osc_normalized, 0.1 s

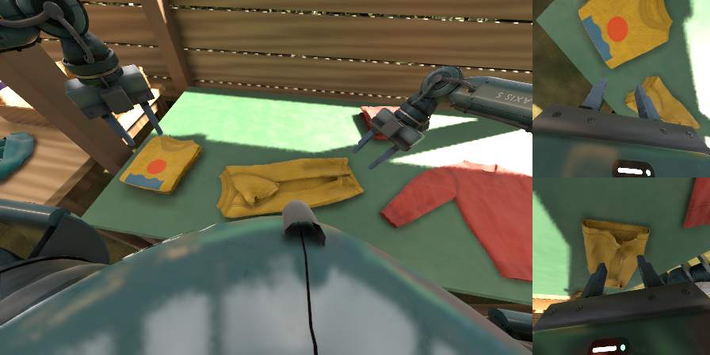R 477 -213 100, -24 42 -87, -78 -61 -8, 53. L 366 327 210, -1 0 -100, 71 -70 0, 50. Base. Head 9 54. Camera 101 11 473, 58 9 -81, 15 -99 0

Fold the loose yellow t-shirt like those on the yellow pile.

[-0.001, -0.003, -0.020, 0.031, 0.048, -0.067, 0.03, -0.002, 0.050, 0.014, -0.003, -0.001, -0.018, 0.09, 0.000, 0.000, 0.000, 0.000, 0.000]
